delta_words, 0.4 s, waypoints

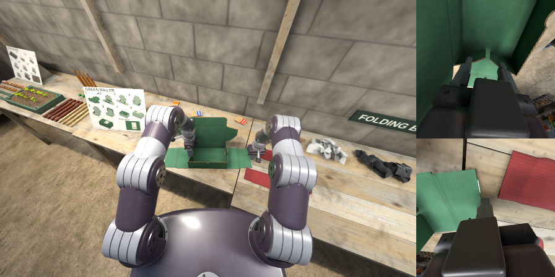R 280 819 500, 0 100 8, 100 0 4, 0. L -104 750 510, 0 100 2, -1 2 -100, 60. Base. Head 0 51. Camera 1652, 0 78 62, 100 0 0

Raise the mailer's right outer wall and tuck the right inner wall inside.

R left 4 up 14 near 2 tipaway 9 ccw 1 tipleft 9 L right 2 down 12 near 1 tipaway 0 close 1 B500500501 E499500
